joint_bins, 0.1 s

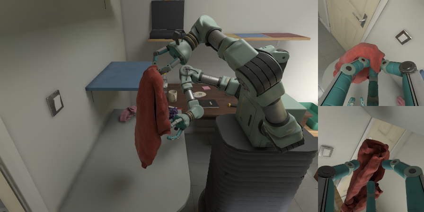R joints 104 25 -127 133 -3 -75 53, 503 49 983, 70 71 -8, -71 70 0, 51, tips 0 -34 147, 29 16 147, -29 17 147. L joints 145 20 -99 86 -143 129 5, 539 164 1330, 72 38 -58, 67 -21 71, 6, tips 0 17 143, 9 2 147, -7 3 147. Torso joints 266. Base. Camera 496 806 1543, 5 -88 -48, -100 -5 -2

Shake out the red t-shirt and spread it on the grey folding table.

128 128 128 128 128 128 128 92 128 128 128 128 128 128 128 128 128 128 128 128 128 128 128 128 46 128 128 128 128 128 128 128 128 128 128 128 128 128
